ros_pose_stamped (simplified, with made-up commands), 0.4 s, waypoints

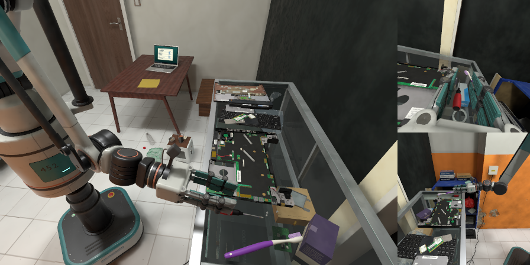R 748 357 1067, 77 62 -16, 63 -77 1, 36. Camera 910 151 1462, -62 48 -63, 61 79 0
pose: {position: {x: 0.7484, y: 0.3568, z: 1.0670}, orientation: {x: -0.717, y: -0.258, z: -0.611, w: 0.214}}
gripper: {position: 0.0362}

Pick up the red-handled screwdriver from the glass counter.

pose: {position: {x: 0.7446, y: 0.3562, z: 1.0197}, orientation: {x: -0.714, y: -0.261, z: -0.611, w: 0.221}}
